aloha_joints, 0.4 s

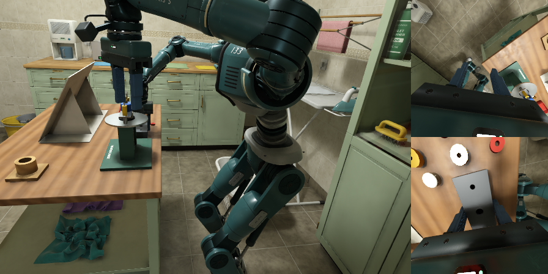R joints 96 49 -121 102 -91 64 -39, 443 -250 25, -1 0 -100, -100 -2 1, 56. L joints 131 61 -111 102 111 -100 78, 422 318 315, 1 0 -100, 62 -79 1, 52. Torso joints 380. Base. Camera 353 859 469, -17 -90 -40, -99 16 6
[2.287, 1.060, -1.943, 1.780, 1.945, -1.750, 1.355, 0.47, 1.674, 0.854, -2.106, 1.785, -1.595, 1.115, -0.678, 0.51, 0.380, 0.000, 0.000, 0.000]

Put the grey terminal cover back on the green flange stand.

[2.288, 1.060, -1.943, 1.779, 1.945, -1.750, 1.354, 0.47, 1.758, 0.887, -2.063, 1.833, -1.536, 1.213, -0.685, 0.42, 0.380, 0.000, 0.000, 0.000]
